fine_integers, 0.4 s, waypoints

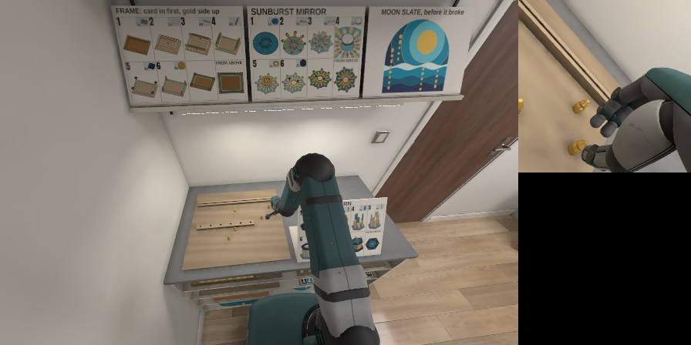R 607 86 881, 11 -3 -99, 98 19 10, 20, tips 15 29 124, 24 65 125, 7 64 126. Base. Camera 23 174 1706, 74 1 -68, 1 -100 0
60672,8600,88128,19284,23452,645,1996,1482,2947,12442,2376,6455,12548,654,6431,12562,0,0,0

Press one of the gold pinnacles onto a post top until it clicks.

60672,8600,85328,19439,23413,613,926,1482,3447,12442,2375,5955,12548,654,5831,12562,2,0,3
